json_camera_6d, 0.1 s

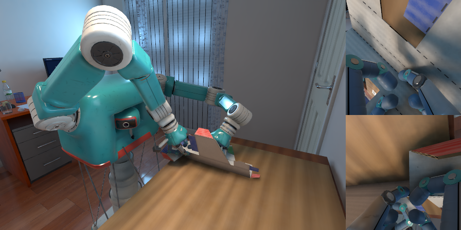R 58 148 679, 49 79 37, 13 -49 86, 3, tips 0 3 122, 19 0 91, 0 19 91, -19 0 91. L 129 169 693, -59 80 5, 54 35 77, 5, tips 0 -1 123, 19 0 91, 0 -19 91, -19 0 91. Base. Camera 1220, -3 -94 -34
{"right": {"position": [0.058, 0.148, 0.679], "rotation": [-0.859, 0.380, 0.343, 0.130, -0.486, 0.864], "gripper": 0.003, "thumb": [0.000, 0.003, 0.122], "index": [0.019, 0.000, 0.091], "middle": [0.000, 0.019, 0.091], "ring": [-0.019, 0.000, 0.091]}, "left": {"position": [0.129, 0.169, 0.693], "rotation": [-0.600, -0.487, 0.635, 0.535, 0.346, 0.771], "gripper": 0.005, "thumb": [0.000, -0.001, 0.123], "index": [0.019, 0.000, 0.091], "middle": [0.000, -0.019, 0.091], "ring": [-0.019, 0.000, 0.091]}, "base": [0.000, 0.000, 0.000]}

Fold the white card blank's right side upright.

{"right": {"position": [0.059, 0.151, 0.680], "rotation": [-0.859, 0.386, 0.337, 0.131, -0.471, 0.873], "gripper": 0.001, "thumb": [0.000, 0.004, 0.121], "index": [0.020, 0.000, 0.091], "middle": [0.000, 0.020, 0.091], "ring": [-0.020, 0.000, 0.091]}, "left": {"position": [0.129, 0.177, 0.697], "rotation": [-0.603, -0.493, 0.627, 0.534, 0.335, 0.777], "gripper": 0.027, "thumb": [0.000, 0.021, 0.131], "index": [0.019, 0.000, 0.091], "middle": [0.000, -0.019, 0.091], "ring": [-0.019, 0.000, 0.091]}, "base": [0.000, 0.000, 0.000]}
